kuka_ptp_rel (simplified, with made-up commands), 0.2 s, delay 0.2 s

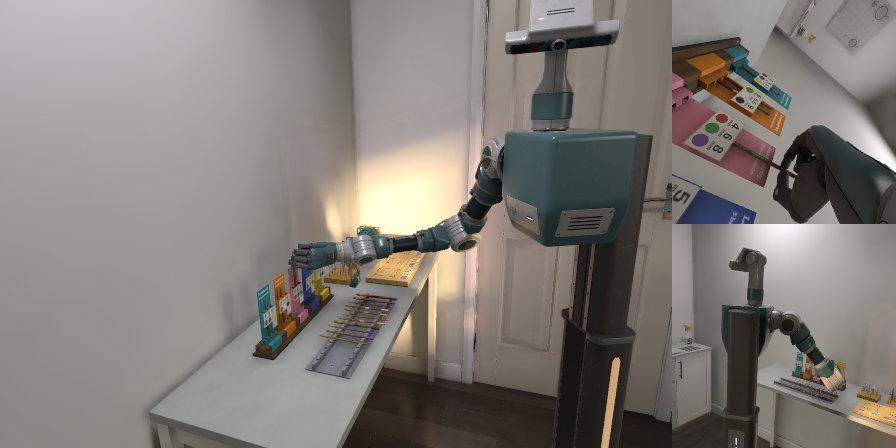R joints 3 41 -11 94 -4 5 -41, 631 -322 208, 92 -39 0, 38 92 8, 0, tips 17 35 106, 19 53 108, 6 43 70, -10 40 62, -22 39 56. Torso joints 791. Base. Camera 523 851 625, -3 -96 -26, -100 4 -5

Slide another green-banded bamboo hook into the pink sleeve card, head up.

GRIP(0.4)
